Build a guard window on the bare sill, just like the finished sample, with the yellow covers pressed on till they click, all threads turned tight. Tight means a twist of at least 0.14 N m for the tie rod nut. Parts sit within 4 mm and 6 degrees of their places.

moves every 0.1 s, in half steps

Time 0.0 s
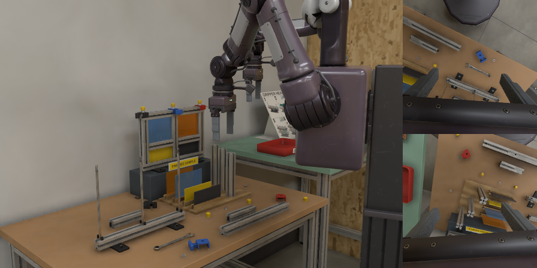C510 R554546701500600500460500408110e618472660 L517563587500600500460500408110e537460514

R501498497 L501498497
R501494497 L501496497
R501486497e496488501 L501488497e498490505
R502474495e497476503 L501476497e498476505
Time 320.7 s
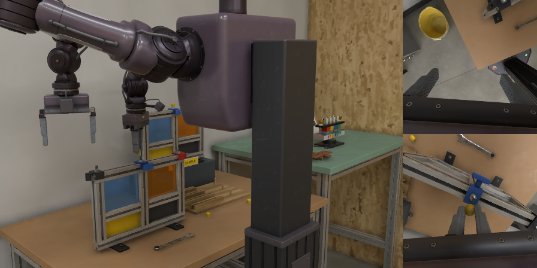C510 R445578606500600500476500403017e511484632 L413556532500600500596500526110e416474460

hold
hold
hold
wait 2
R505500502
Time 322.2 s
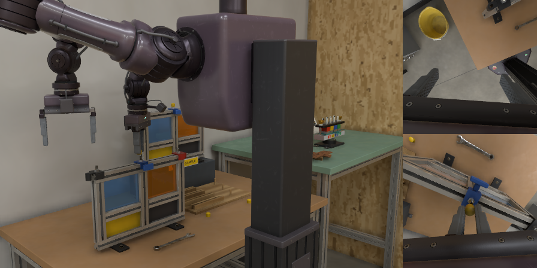C510 R448579604499600500476500403017e512485633 L413556532500600500596500526110e416474460

R511504494
R508506497
R506508498
R504510499
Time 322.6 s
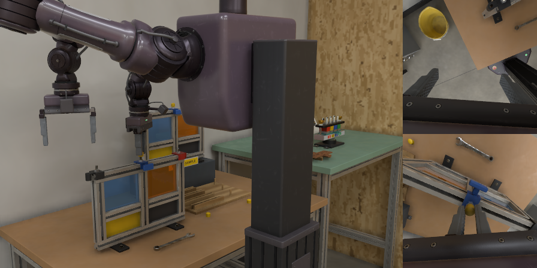C510 R449580603500600500476500403017e512485633 L413556532500600500596500526110e416474460

hold
hold
R503498501
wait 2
R504504501
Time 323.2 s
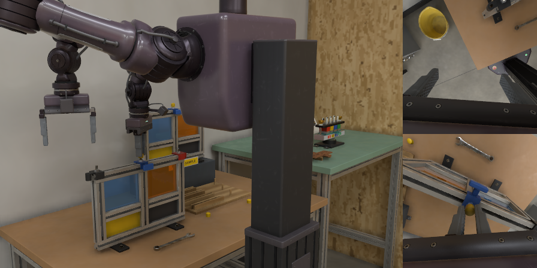C510 R449581603500600500476500403017e512486633 L413556532500600500596500526110e416474460

R504510501
R504512501
R504514501
R504516501e491500493
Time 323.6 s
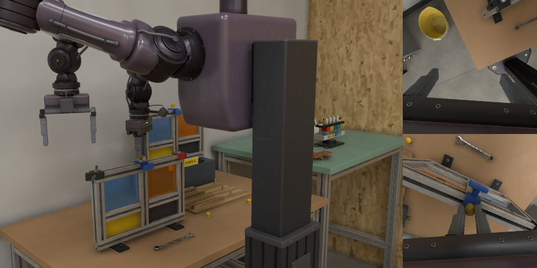C510 R449582603499600500476500403017e511487633 L413556532500600500596500526110e416474460

R504514501e494502496
R504506501
R504498501
R504496501
